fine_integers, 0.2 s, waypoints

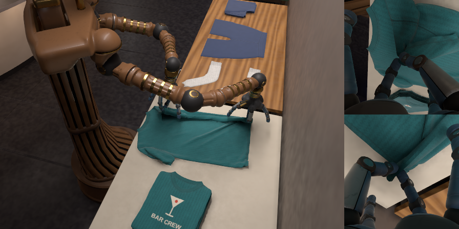R 802 -520 870, 0 0 -100, 57 82 0, 1, tips 0 -23 176, 116 0 177, 0 -3 176, -115 0 177. L 355 -288 911, -25 -12 -96, 86 43 -27, 0, tips 0 6 180, 115 0 177, -1 -14 182, -115 0 177. Base. Camera -85 -1454 2131, 27 64 -72, 92 -39 0
80163,-51981,86953,-9318,-29996,4,51,0,-2291,17565,11581,6,17698,42,-280,17569,-11528,5,17701,35519,-28765,91098,-15677,-25266,3488,32,0,600,18029,11534,2,17698,-76,-1391,18163,-11491,4,17710,0,0,0

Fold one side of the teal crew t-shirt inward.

79736,-52624,86194,-9314,-29989,38,0,0,-365,16414,11542,6,17715,-50,-3201,15121,-11589,4,17678,34713,-29718,89622,-15416,-25323,3772,0,0,-923,17121,11525,2,17706,-21,1038,16736,-11515,4,17698,-5,-3,4
